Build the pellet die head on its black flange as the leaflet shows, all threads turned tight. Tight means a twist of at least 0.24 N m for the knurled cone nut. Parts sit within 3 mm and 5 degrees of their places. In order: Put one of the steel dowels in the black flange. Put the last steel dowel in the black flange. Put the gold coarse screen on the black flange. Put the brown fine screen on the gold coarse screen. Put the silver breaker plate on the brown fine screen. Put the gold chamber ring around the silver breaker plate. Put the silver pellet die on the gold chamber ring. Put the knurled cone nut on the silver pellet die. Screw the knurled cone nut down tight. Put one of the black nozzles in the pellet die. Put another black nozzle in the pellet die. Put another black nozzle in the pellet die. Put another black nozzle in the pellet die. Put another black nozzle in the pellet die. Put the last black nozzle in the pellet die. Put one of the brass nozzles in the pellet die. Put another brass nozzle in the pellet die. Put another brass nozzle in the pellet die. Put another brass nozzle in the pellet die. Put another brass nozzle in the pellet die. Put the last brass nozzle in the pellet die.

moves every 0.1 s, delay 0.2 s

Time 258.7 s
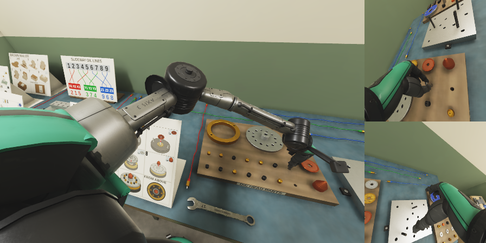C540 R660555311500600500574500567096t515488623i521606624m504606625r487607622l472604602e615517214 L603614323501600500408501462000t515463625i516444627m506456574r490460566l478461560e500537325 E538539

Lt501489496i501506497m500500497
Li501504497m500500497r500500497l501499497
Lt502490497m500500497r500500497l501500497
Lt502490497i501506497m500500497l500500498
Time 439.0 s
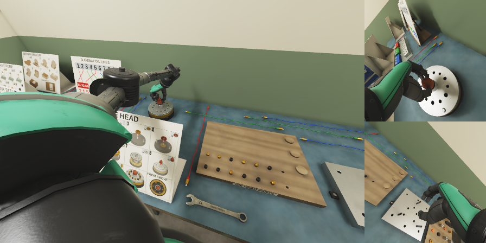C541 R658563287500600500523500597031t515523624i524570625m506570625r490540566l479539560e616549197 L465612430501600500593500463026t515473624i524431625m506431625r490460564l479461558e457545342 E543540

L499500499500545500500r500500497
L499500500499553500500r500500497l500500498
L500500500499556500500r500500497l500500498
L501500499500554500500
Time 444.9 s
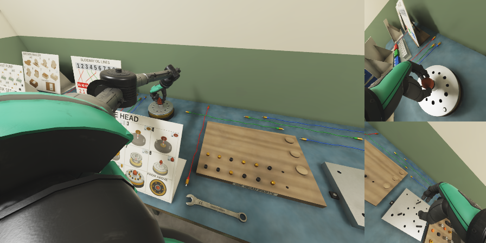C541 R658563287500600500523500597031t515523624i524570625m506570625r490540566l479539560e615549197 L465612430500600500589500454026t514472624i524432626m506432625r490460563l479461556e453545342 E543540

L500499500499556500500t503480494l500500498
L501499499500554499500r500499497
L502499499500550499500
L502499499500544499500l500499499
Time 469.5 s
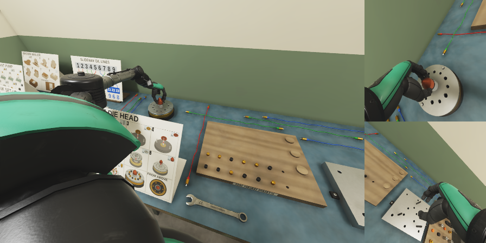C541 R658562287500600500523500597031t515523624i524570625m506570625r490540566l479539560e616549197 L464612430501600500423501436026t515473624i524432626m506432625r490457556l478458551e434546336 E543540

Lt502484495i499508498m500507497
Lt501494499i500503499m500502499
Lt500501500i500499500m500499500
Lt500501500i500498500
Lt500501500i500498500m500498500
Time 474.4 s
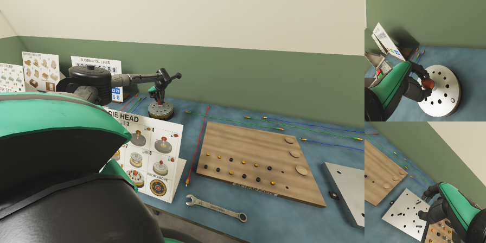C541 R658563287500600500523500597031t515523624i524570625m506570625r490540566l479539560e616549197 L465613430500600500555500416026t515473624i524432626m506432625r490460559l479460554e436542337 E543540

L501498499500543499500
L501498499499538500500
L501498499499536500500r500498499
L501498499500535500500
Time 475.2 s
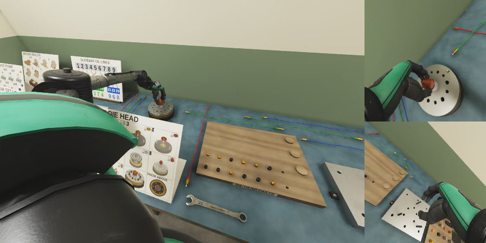C541 R658563287500600500523500597031t515523624i524570625m506570625r490540566l479539560e616549197 L464613430499600501442500418026t515473624i524432626m506432625r490457556l478458551e428543333 E543540

hold
hold
Lt502483495i498509497m500507497
Lt501493498i499503499m500503499
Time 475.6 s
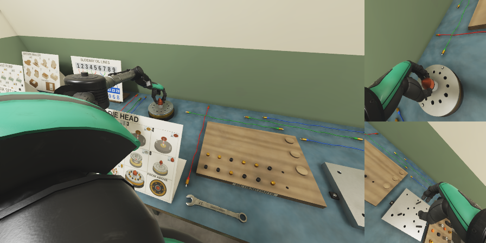C541 R658563287500600500523500597031t515523624i524570625m506570625r490540566l479539560e616549197 L464612430501600500422501437025t515473624i524433626m506433625r490457556l478458551e435546336 E543540

Lt500501500i500499500m500499500
Lt500501500m500499500
Lt500501500i500498500m500498500
Lt501501500i500497500m500498500
Lt501504500i500494500m500495500r500501501l500500501
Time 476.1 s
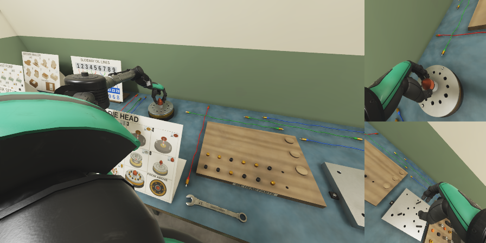C541 R658563287500600500523500597031t515523624i524570625m506570625r490540566l479539560e616549197 L465612430501600500422501437029t515476624i524432626m506431625r490457556l478458551e435546336 E543540

Li500496500m500496500r500502504
Lm500498500l501502505
Lt500501500r500501507l500501503
L499500500500499500500r500501505l500501502
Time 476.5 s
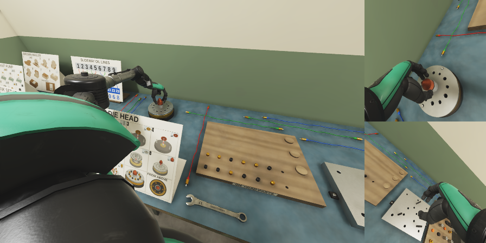C541 R658563287500600500523500597031t515523624i524570625m506570625r490540566l479539560e616549197 L465612430500600500422501437038t516480624i524426626m506426625r490459558l478459552e435546337 E543540

L499500500500487500500r500501504l501502503
L499500499500474500500r500500502
L499499498501466500500r500500502
L500499497501465500500l500500501
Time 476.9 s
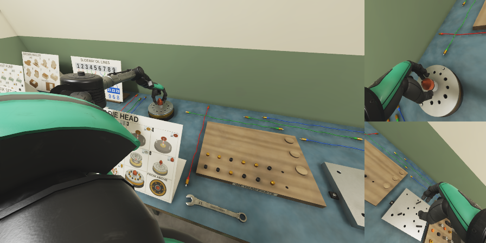C541 R658563287500600500523500597031t515523624i524570625m506570625r490540566l479539560e615549197 L464612431500600500430500429039t516480624i524426626m506427625r490460564l479461557e433545336 E543540

L502499498501464499500l500499501
L502500500500464499500
L501500501500462499500l500499501
L500500501500457500500
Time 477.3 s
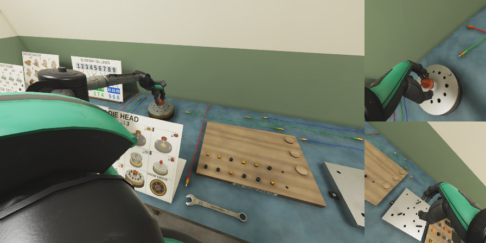C541 R658563287500600500523500597031t515523624i524570625m506570625r490540566l479539560e616549198 L465612430500600500472500404039t516480624i524426626m506426625r490460566l479461559e425541332 E543540

L500499500501451500500
L500499501501446500500e532504516
L501500501501443500500
L501499502500446501500
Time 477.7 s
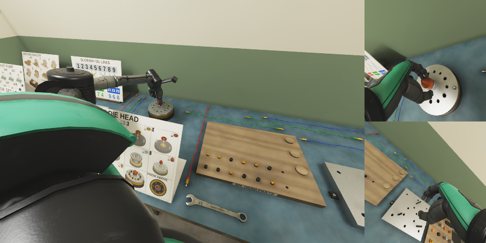C541 R658563287500600500523500597031t515523624i524570625m506570625r490540566l479539560e616549197 L465613430501600500533500406039t516480624i524426626m506426625r490460566l479461559e429542334 E543540

L501500501500452501500
L501501500500459501500
L501501498499475500500
L500500498499490500500
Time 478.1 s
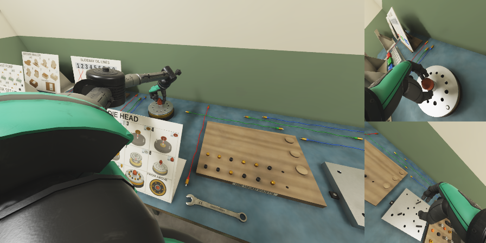C541 R658563287500600500523500597031t515523624i524570625m506570625r490540566l479539560e615549197 L465612430501600501587500450039t516480624i524426626m506427625r490460566l479461559e447545341 E543540

hold
hold
hold
Lt499499500i500501500m500501500
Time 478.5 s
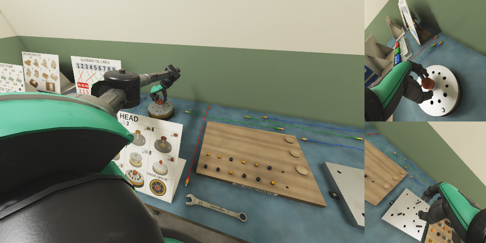C541 R658563287500600500523500597031t515523624i524570625m506570625r490540566l479539560e615549197 L465612430501600501593500464039t516480624i524426626m506427625r490460566l479461559e458546342 E543540

Lt499495500i500506500m500505500
Lm500505500
Lt500495500i500506500m500505500
Lt500496500i499501500m500500499
Lt500496500
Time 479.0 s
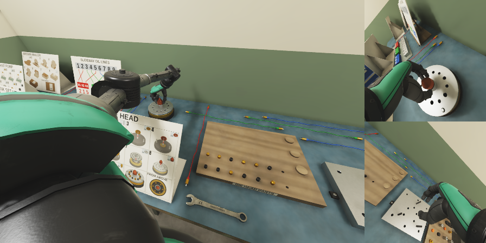C541 R658563287500600500523500597031t515523624i524570625m506570625r490540566l479539560e615549197 L465613430500600501593500464032t515477624i524430626m506429626r490460566l479461559e458547342 E543540

Lt501496499i499505499m500504499
Lt501489497i499510498m500509498r500500498l500500498
Lt501487496i499512497m500510497r500500497l501500497
L500500500500511500500t501485496m500510497
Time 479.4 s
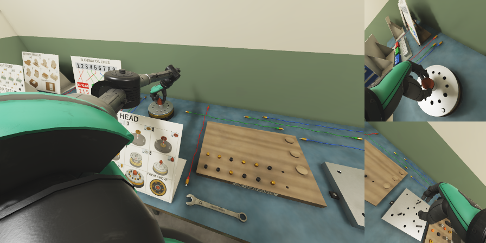C541 R658563287500600500523500597031t515523624i524570625m506570625r490540566l479539560e616549197 L465613430500600501593500464029t515474625i524430626m506429625r490460566l479461559e458547342 E543540

L500500500500527500500t502482495i498512497r500500497l501499497
L499499499500540500500t502480494m499511497r500500497
L499499499499549500500l500500498e444487485
L499499499499555500500r500500497l500500498
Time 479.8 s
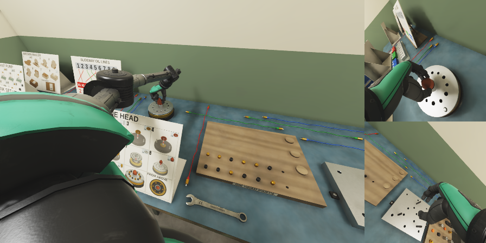C541 R658563287500600500523500597031t515523624i524570625m506570625r490540566l479539560e615549197 L465613430500600501586500449026t514473624i524433626m506432625r490460563l479460556e450545341 E543540

L500499499499556500500m500510496l500500498
L500499499499553499500
L501499499499548499500i499512496r500499498l500499498
L500499499500542499500
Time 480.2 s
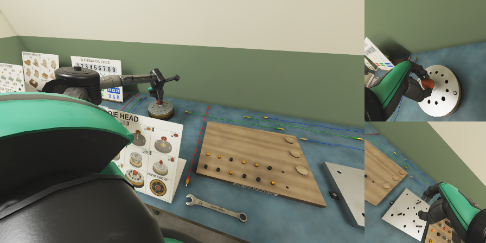C541 R658563287500600500523500597031t515523624i524570625m506570625r490540566l479539560e616549197 L465612430500600500530500405026t515473624i524432626m505432625r490460559l479460553e430542335 E543540

L500499499500537500500
L500499499500535500500t502481494i498512497r499499499l500499499
L500499500500536500500
L500499500499536500500
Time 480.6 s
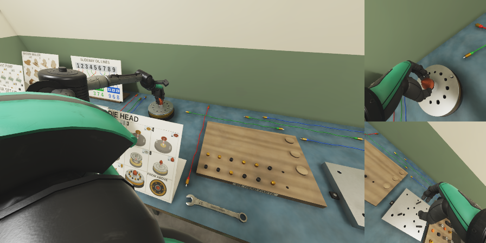C541 R658563287500600500523500597031t515523624i524570625m506570625r490540566l479539560e616549197 L464612430500600500470500405025t514473624i524433625m505432625r490459557l479459551e425541332 E543540

L500499500499535500500r500498499
L501499500500524499500
hold
hold
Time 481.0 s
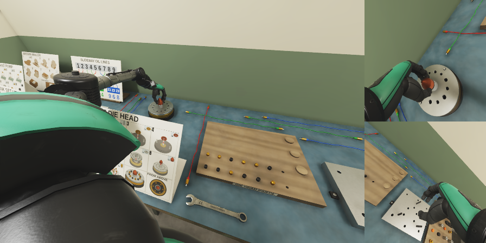C541 R658563287500600500523500597031t515523624i524570625m506570625r490540566l479539560e616549197 L464612430500600500428500430025t514473624i524433625m505432625r490458556l478458551e432545335 E543540

L500498499t502479494i499510497m501508497
hold
Lt501483496i499508498m500507498
Lt501494498i499503499m499503499
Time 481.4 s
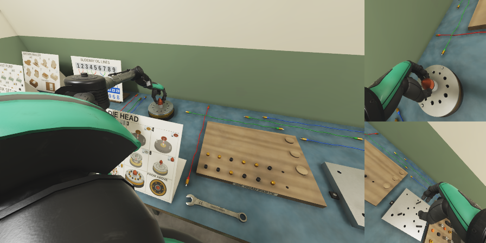C541 R658563287500600500523500597031t515523624i524570625m506570625r490540566l479539560e616549197 L465612430501600501422501437025t514474624i524433625m506433625r490457556l478458551e435547336 E543540

Lt500501500i499499500m499500500
Li500499500m500499500
Lt500501500i500498500m500498500
Lt501501500i500498500m500498500
Lt501504500i500496500m500496500
hold
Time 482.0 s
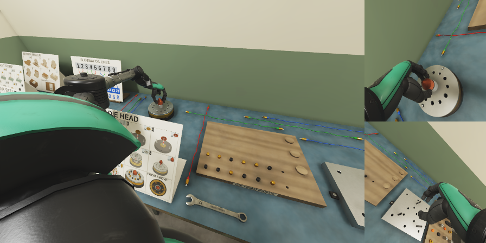C541 R658563287500600500523500597031t515523624i524570625m506570625r490540566l479539560e616549197 L465612430501600500422501437030t514476624i524432625m505431625r490457556l478458551e435546336 E543540

Lt500502500i500497500m500498500r500502502l500501502
Lr500501504l500501503
L499500500500499500500m501500500r500503505l501502506
L499500500500488501500r500501506l500501504
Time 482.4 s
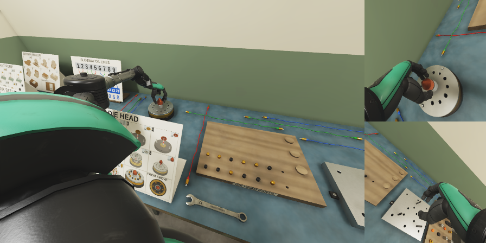C541 R658563287500600500523500597031t515523624i524570625m506570625r490540566l479539560e616549197 L465612430501600500422501437037t515480624i524427626m505427625r490458557l478459552e435546336 E543540

L499500499500474501500r500500504l500500503
L500500498501466500500r500499503l500500502
L501499497501465499500r500500502
L501499498501465499500r500500502
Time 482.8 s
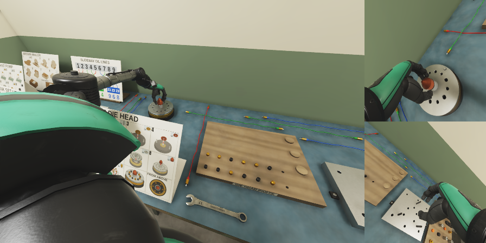C541 R658563287500600500523500597031t515523624i524570625m506570625r490540566l479539560e615549197 L464612430499600500434499425037t515480624i524427626m506427625r490460563l478460557e430544334 E543540

L501499500500465499500l500500501e497492499
L501500500500463499500r500500501
L501499501501457499500
L500500500501452500500l501501501
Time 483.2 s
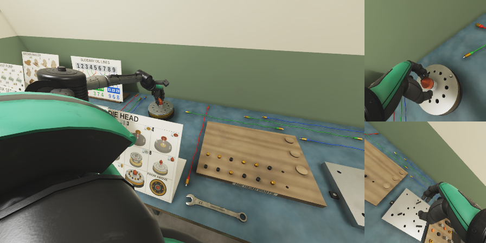C541 R658562287500600500523500597031t515523624i524570625m506570625r490540566l479539560e616549197 L464612430500600500483500401038t515480624i524427626m506426625r490459565l478460558e425541332 E543540

L500500501501447500500
L501500501500443500500
L501500501500445501500
L501501501500450501500e559508514
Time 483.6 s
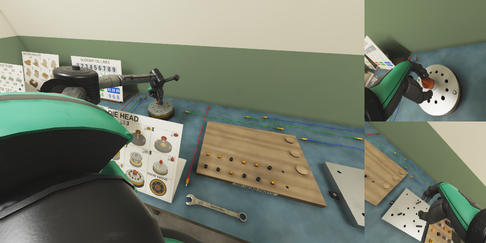C541 R658562287500600500523500597031t515523624i524570625m506570625r490540566l479539560e616549198 L465612430501600501549500413038t515480624i524427626m506427625r490459566l479461559e431541336 E543540

L501501500500458500500
L501500499500474500500
hold
hold
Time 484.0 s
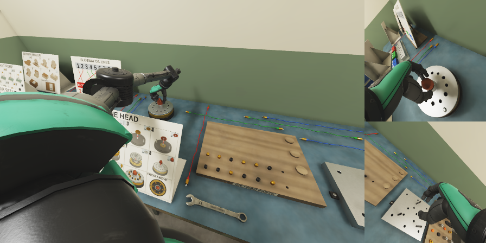C541 R658563287500600500523500597031t515523624i524570625m506570625r490540566l479539560e615549197 L465612430501600501592500460038t515480624i524427626m506427625r490459566l479461559e453545341 E543540

hold
hold
Li500501500m500501500
Lt500495500i500506500m500505500
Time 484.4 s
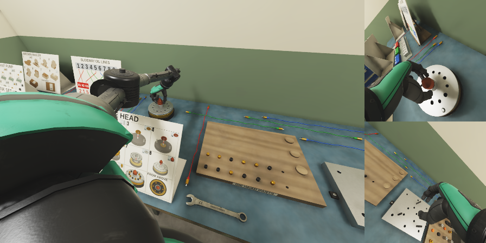C541 R658563287500600500523500597031t515523624i524570625m506570625r490540566l479539560e616549197 L465613430500600501593500463038t515480624i524427626m506427625r490459566l479461559e458546342 E543540

Lm500505500
Lt500495500i500506500m500505500
Lt500496500i499500500m500500499
Lt500501500i499502499m500501499
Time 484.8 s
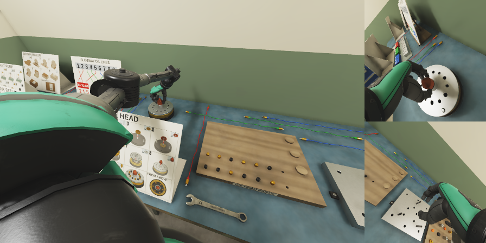C541 R658563287500600500523500597031t515523624i524570625m506570625r490540566l479539560e616549197 L465613430500600501593500463030t515475624i524430626m506430626r490459566l479461559e457546342 E543540

Lt501492498i499506498m500505498r500500499l500500499
Lt502485496i499511497m499510497r500500497l500500497
Lt502480494i499513497m499512496l501500497
L500499500500510500500r500500497
L500498500500527500500t502481494i498512497m500510497r500500497l501499498
L499498500499540500500l500500498
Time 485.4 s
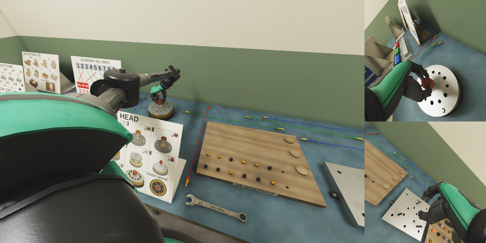C541 R658563287500600500523500597031t515523624i524570625m506570625r490540566l479539560e616549197 L465613430500600501593500463026t515473624i524431625m506432625r490459564l479461558e457546342 E543540

L499498499499549500500r500500497l500500498
L499498499499555499500r500500497l500500498
L500498499500555499500
L501498499500553499500t501481494r500499497l500499498
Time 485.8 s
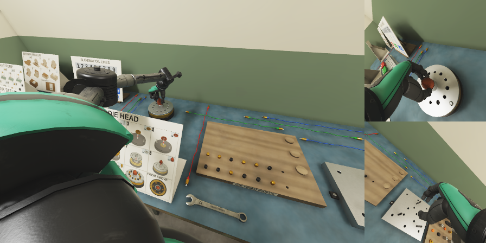C541 R658563287500600500523500597031t515523624i524570625m506570625r490540566l479539560e616549197 L465613430500600500565500424026t515473624i524432625m506433625r490460560l479461555e439543338 E543540

L501498499500547500500
L501498499500541499500
L501498499499537499500r499499499l500499499
L501498499499535500500
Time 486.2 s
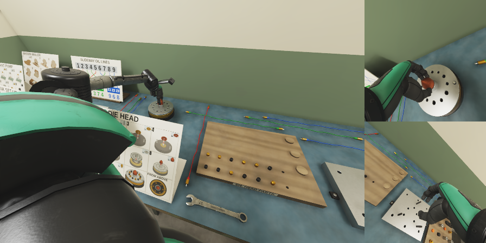C541 R658562287500600500523500597031t515523624i524570625m506570625r490540566l479539560e616549197 L464613430500600500504500400025t515473624i524432625m506432625r490459558l479460552e426541332 E543540

L501498500500535500500
L501498500499535500500r500499499
L501497500499535499500
L501498499500525499500
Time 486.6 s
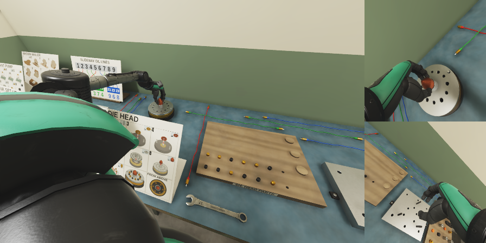C541 R658563287500600500523500597031t515523624i524570625m506570625r490540566l479539560e616549197 L464613430499600500448500415026t515473624i524432625m506432625r490458556l478459551e427543333 E543540

hold
L501497499500503500500
hold
hold
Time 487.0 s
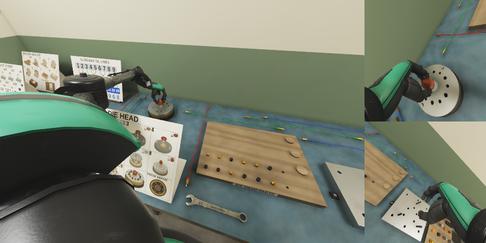C541 R658563287500600500523500597031t515523624i524570625m506570625r490540566l479539560e616549197 L464613430501600501422501437026t515474624i524433625m506433625r490457556l478459551e434547336 E543540

Lt501483495i499509498m500508497
Lt500493498i500504499m500503499
Lt500501500i500499500m500499500
hold
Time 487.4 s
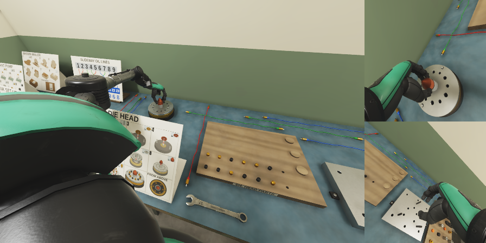C541 R658563287500600500523500597031t515523624i524570625m506570625r490540566l479539560e616549197 L465613430501600500422501437026t515474624i524433625m506433625r490457556l478459551e436547336 E543540

Lt500501500i500498500m500498500
Lt501501500i500497500m500498500
L500500499500500501500t501503500i500496500m500496500
hold
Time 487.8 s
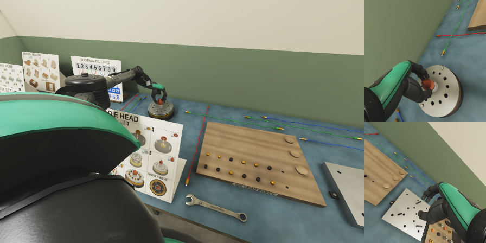C541 R658563287500600500523500597031t515523624i524570625m506570625r490540566l479539560e616549197 L465612431501600500422501437030t514477624i524431625m506431625r490457556l478459551e435547337 E543540

Lt500502500i500498500r500501502l500501502
L499500500r500501504l500501503
L499500500500499500500
L499500500500489500500m501499500r500501506l501501505
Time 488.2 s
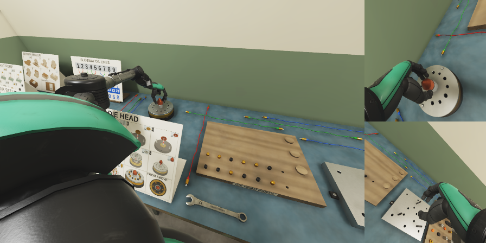C541 R658563287500600500523500597031t515523624i524570625m506570625r490540566l479539560e616549197 L465612430500600500422500437037t515479624i524427625m506427626r490458557l478459552e435546336 E543540

L499500499500475500500
L499500498501466500500r500501505l500500503
L501499497501464499500r500500502l500500502
L502499498501464499500r500500502
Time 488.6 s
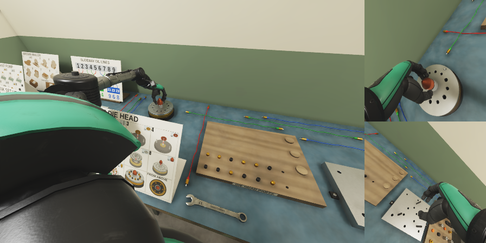C541 R658563287500600500523500597031t515523624i524570625m506570625r490540566l479539560e616549197 L464612430500600500438500422037t515479624i524427625m506427626r490459563l479461557e430545334 E543540

L502500499500464499500
L501500500500462500500l501500501
L500499501501457500500e510498506
L500499501501452500500
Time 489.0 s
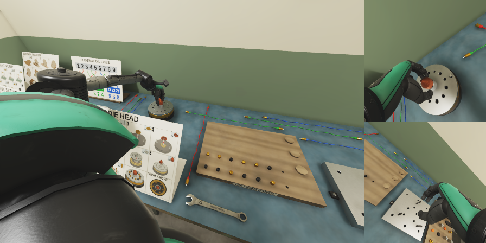C541 R658563287500600500523500597031t515523624i524570625m506570625r490540566l479539560e616549198 L464613430500600500483500401038t515479624i524427625m507426626r490460566l478461559e425541332 E543540

L500499502501447500500
L501500501500444500500
L501500501500445500500
L501500501500450501500
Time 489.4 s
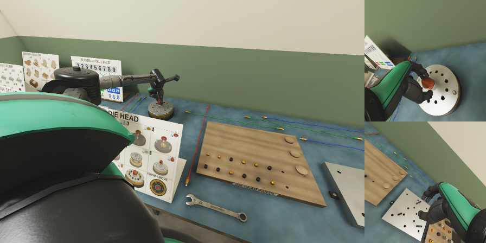C541 R658562287500600500523500597031t515523624i524570625m506570625r490540566l479539560e616549198 L465613430501600501549500413038t515479624i524427625m507426626r490460566l479461559e432542336 E543540

L501501500500458501500
L501501498500474500500
L500500498
hold
